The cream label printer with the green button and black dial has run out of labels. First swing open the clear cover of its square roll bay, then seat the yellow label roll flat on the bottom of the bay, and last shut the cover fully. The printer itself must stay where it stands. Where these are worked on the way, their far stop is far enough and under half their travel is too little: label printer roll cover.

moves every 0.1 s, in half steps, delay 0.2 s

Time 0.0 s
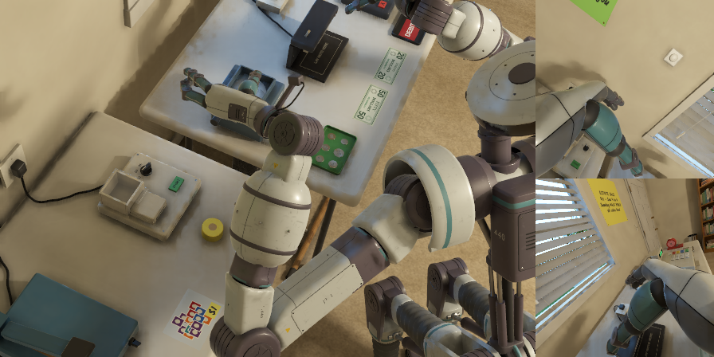C555 R598833641420554527524487596119t521486652i530630654m506630655e729871621 L510793517487540591599502513119t521513652i530370654m506370654e529859396

hold
Li499500500m500502500
Li497500500m500524498
Li494500500m500554482
Li493500499m502566454
Lm503546449
Lm502519465
Lm501505486
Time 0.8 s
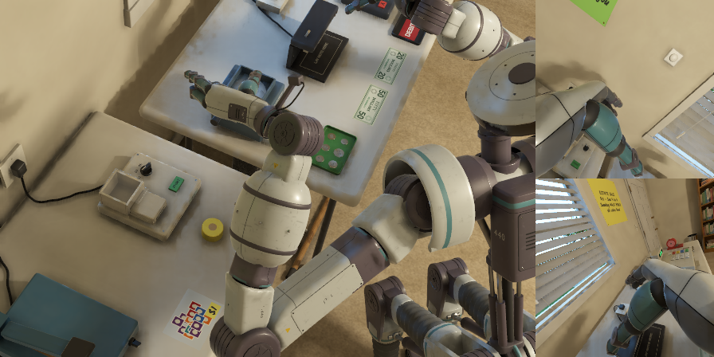C555 R598833641420554527524487596119t521486652i530630654m506630655e729871621 L510793517487540591599502513089t521514652i523373654m507436621e530859396

Lm500502492
Li499501500m500500494
L496510499497502503500t500497501i500504501
L488526495490504508500t500493501i500506500
L480546492482506514500t500490501i500507499
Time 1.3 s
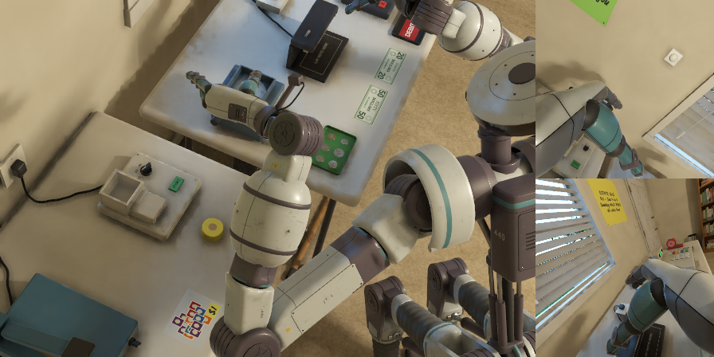C555 R598833641420554527524487596119t521486652i530630654m506630655e729871621 L510794517487540591599502513082t521514652i521377655m508446594e530859396

L473564491477508520500t500489501i500507499
L467576489473508521500t500490500i500508499e553532456
L467578486471510523500t500490500i500509500e557528455
L468576487470510524500t500489500i500510500
L467578489471510523500t500489500i500510500
